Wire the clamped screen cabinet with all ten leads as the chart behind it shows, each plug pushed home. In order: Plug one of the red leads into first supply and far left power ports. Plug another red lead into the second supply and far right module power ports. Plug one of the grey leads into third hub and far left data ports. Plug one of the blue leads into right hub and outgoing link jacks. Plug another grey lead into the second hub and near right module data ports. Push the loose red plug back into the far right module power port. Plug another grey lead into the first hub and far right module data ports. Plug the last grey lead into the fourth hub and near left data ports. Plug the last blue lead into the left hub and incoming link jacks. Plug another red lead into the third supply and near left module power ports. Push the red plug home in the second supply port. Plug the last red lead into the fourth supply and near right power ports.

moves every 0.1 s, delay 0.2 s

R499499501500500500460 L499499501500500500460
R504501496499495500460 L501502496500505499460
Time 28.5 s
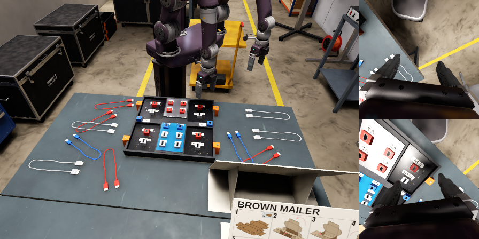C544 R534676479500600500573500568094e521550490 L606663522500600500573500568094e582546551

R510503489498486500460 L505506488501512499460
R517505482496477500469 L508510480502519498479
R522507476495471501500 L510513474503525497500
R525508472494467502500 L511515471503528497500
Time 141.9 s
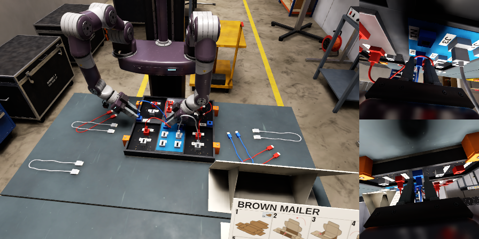C544 R450689453572569493510499600027e406579455 L487690439434575508489501401027e526576442

R484480503499499500509 L514478499499499499509
R485483500492495500500 L516476494495497496500
R485489497485490499500 L516474490491494492500
R475497493478486501500 L520465486487491487500
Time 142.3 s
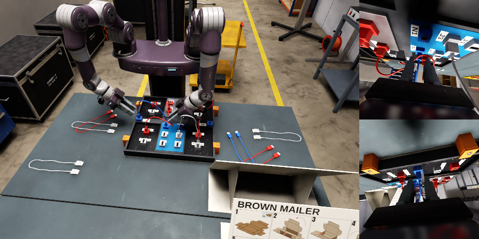C544 R444682453572569493509502600036e402572461 L492682438435576506491500400036e530567447

R466503490473483504500 L523457486484489483500
R471507493472480504500 L520452490483489483500
R482510496473478503500 L512450493483489485500
R490511497474477503500 L497447489482492489500
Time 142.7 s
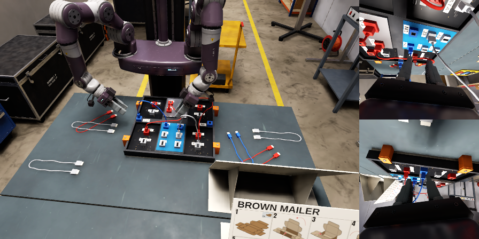C544 R432681450573567485487536593036e392575465 L501666432452586481502480402035e527547467

R493510496475478503500 L480450488483497493500
R492509495474478502500 L463464493488500497500
R492509495473477502500 L451482500495502499500
R492509496473478503500 L443494505499503501500
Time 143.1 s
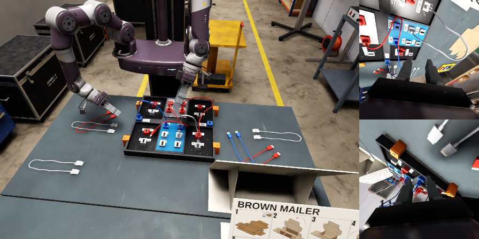C544 R428686448576563485459566563036e388582464 L497645428467584456506456411036e519537490

R492508495473478503500 L441499507501503502500
R492507495472478503500 L439500511502502503500
R492507496472478503500 L438501513503501504500
R492507497472479504500 L437501517504500504500
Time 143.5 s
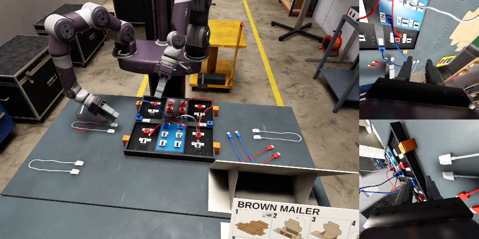C544 R424690446580559486443581515036e385588464 L472643429466583456504454411036e511539492

R491507497473479504500 L437501520506500505500
R491507496473478504500 L439503523507499505500e468506493
R491507496472478504500 L443508525508497504500e466507494
R491507497472479503500e498506501 L452517529510496502500e463510494
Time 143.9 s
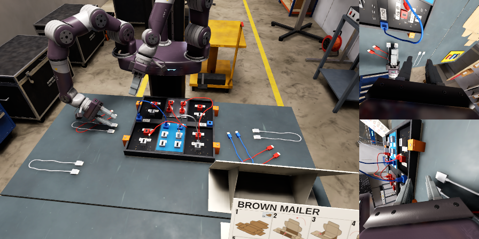C544 R420693444581557488443574464036e383594464 L446643436463584461507461408036e500543491

R491507498472479504500e495512500 L460526533512495500500e478505495
R491507498472478504500 L467533535514494498500
R491507498473478504500 L471536537515493497500
R490507498473478504500 L473535539515493497500
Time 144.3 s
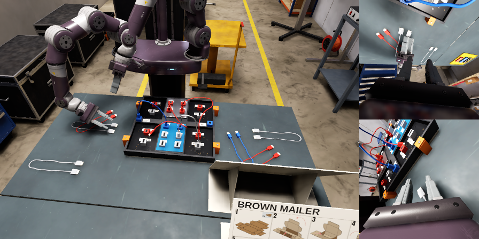C544 R416697442582556490459546422036e381599464 L426651448465589471514475404036e485549489

R491508498474479504500 L476533539515494497500
R493506499479484503500 L482524532512496498500
R496503500486489502500 L489515522508497499500
L496508512
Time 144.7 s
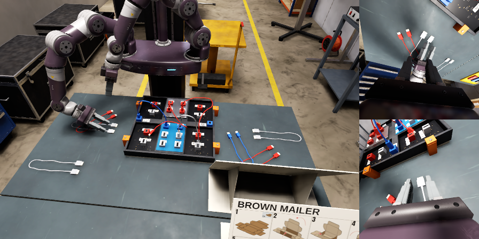C544 R411700441582557493486509401036e380603464 L415665463472595487523494403036e472558490

L499503504502500501500
hold
R500499501500500500500
hold
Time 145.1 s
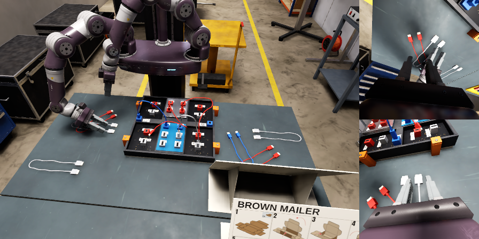C544 R410701441582557494492500400036e380603464 L412668468473596492525499403036e471559490

hold
hold
L502499501
hold
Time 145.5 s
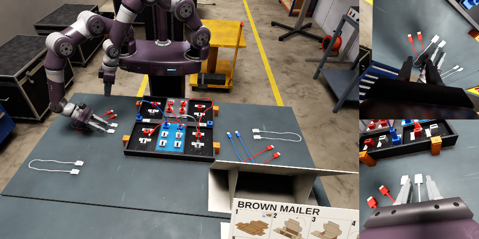C544 R410701441582557494492500400036e380604464 L412668467473596492525499403036e471559490

R503500500
R505500501
R506501501
R506501501
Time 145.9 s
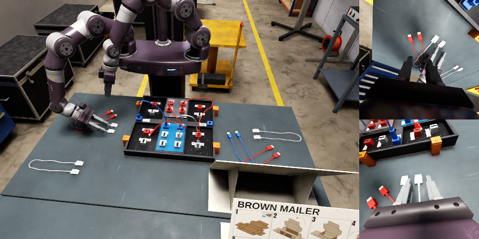C544 R411701441582557494492500400036e380604464 L412668467473596492525499403036e471559490

R506501501
R506500501499500501500
R507501502
R507501502
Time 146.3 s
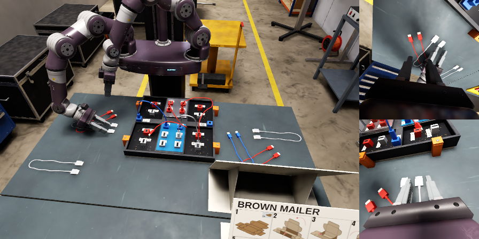C544 R413702441582557494492500400036e381604464 L412668467473596492525499403036e471559490

R506500501
R506501501
R504502501
R502504501
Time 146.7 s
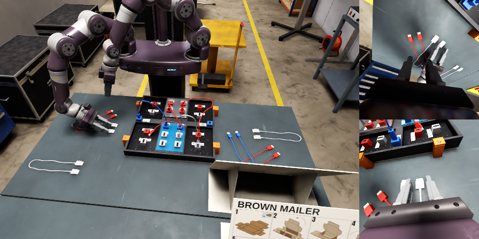C544 R415703442581558493492500400036e383604463 L412668467473596492525499403036e471559490

R501505501
R501505501
R501504501
R501503500
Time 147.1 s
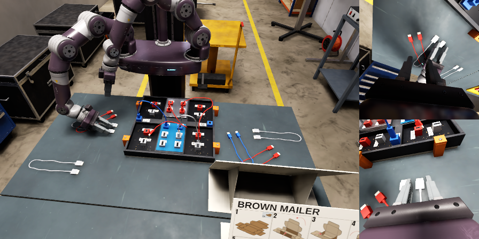C544 R416705442582558494492500400036e382606463 L412668467473596492525499403036e471559490

R501503500
R501503501
R501499501
hold
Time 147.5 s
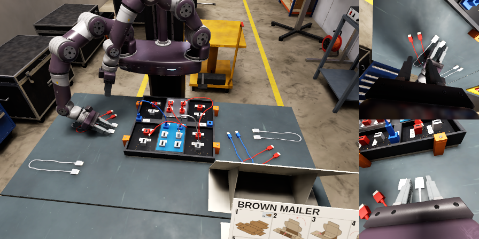C544 R416706442582557494492500400036e382607463 L413668468472596492525499403036e471559490

hold
hold
hold
hold
R501499501500500500464
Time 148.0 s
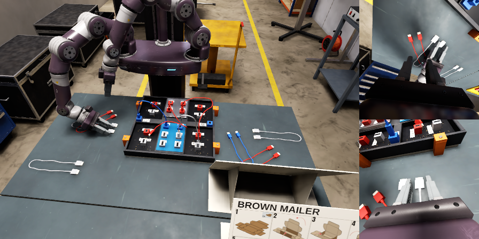C544 R416706442581558493492500400036e382607463 L412668467473596492525499403036e471559490

hold
hold
hold
hold
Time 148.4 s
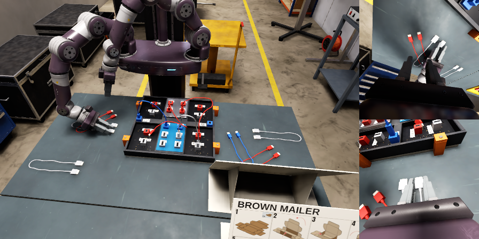C544 R416706442582558494492500400023e382607463 L412668467473596492525499403036e471559490

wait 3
R501492501
R500486498 L501501500500500500513
R499489487501501500500 L500513496501500500500
R499496473 L499527490501500501500
R498498459501502499500 L497540482501500502500
